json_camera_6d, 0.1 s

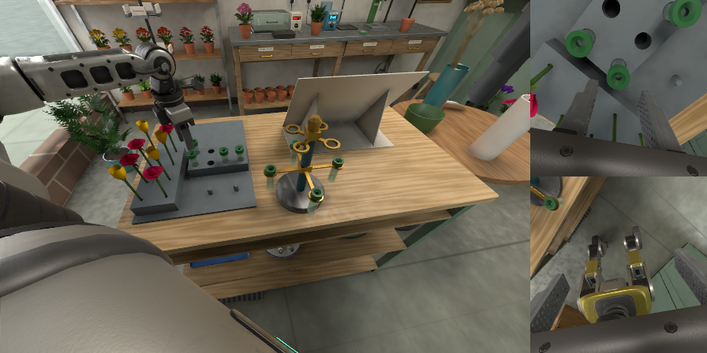R 227 -49 128, 0 67 74, 87 37 -33, 110. L -231 -104 554, 0 66 75, 64 58 -51, 43. Base. Head 30 48. Camera 485, 0 -67 -74
{"right": {"position": [0.227, -0.049, 0.128], "rotation": [0.500, -0.644, 0.579, 0.866, 0.373, -0.334], "gripper": 0.110}, "left": {"position": [-0.231, -0.104, 0.554], "rotation": [0.768, -0.476, 0.428, 0.640, 0.576, -0.509], "gripper": 0.043}, "base": [0.000, 0.000, 0.000], "head": [0.523, 0.838]}

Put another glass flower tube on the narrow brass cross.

{"right": {"position": [0.227, -0.049, 0.128], "rotation": [0.500, -0.644, 0.579, 0.866, 0.372, -0.334], "gripper": 0.110}, "left": {"position": [-0.231, -0.098, 0.562], "rotation": [0.769, -0.476, 0.428, 0.640, 0.576, -0.509], "gripper": 0.043}, "base": [0.000, 0.000, 0.000], "head": [0.522, 0.838]}
